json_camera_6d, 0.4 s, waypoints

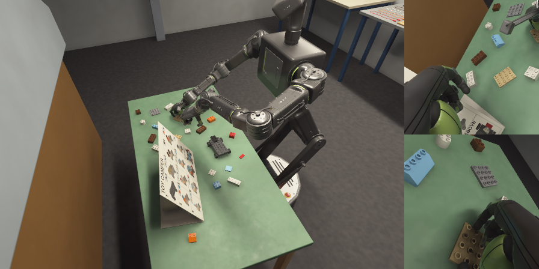R -157 -107 1598, 4 72 70, -85 -34 40, 34, tips 15 13 114, 15 81 115, 6 43 72, -10 40 64, -21 39 58. L -53 -52 1257, 5 71 70, 94 19 -27, 40, tips 15 -9 115, 15 -85 117, 7 -44 74, -10 -40 66, -21 -39 60. Base. Camera 1773, -5 -72 -69
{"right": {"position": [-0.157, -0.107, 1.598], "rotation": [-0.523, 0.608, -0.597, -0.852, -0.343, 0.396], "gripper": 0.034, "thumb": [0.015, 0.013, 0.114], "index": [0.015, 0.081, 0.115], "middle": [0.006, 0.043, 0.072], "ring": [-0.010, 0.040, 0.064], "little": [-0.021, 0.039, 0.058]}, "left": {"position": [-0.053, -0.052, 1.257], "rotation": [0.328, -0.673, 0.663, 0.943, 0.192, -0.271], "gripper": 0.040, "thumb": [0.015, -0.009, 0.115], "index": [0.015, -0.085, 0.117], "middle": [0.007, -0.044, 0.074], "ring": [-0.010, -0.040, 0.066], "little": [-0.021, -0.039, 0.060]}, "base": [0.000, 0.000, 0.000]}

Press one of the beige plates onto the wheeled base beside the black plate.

{"right": {"position": [-0.157, -0.110, 1.598], "rotation": [-0.522, 0.612, -0.593, -0.851, -0.337, 0.402], "gripper": 0.020, "thumb": [0.015, 0.019, 0.112], "index": [0.016, 0.074, 0.112], "middle": [0.006, 0.043, 0.067], "ring": [-0.010, 0.040, 0.061], "little": [-0.021, 0.040, 0.055]}, "left": {"position": [-0.054, -0.051, 1.257], "rotation": [0.328, -0.673, 0.663, 0.943, 0.191, -0.272], "gripper": 0.040, "thumb": [0.016, -0.009, 0.115], "index": [0.015, -0.085, 0.117], "middle": [0.007, -0.044, 0.074], "ring": [-0.010, -0.040, 0.066], "little": [-0.022, -0.039, 0.059]}, "base": [0.000, 0.000, 0.000]}
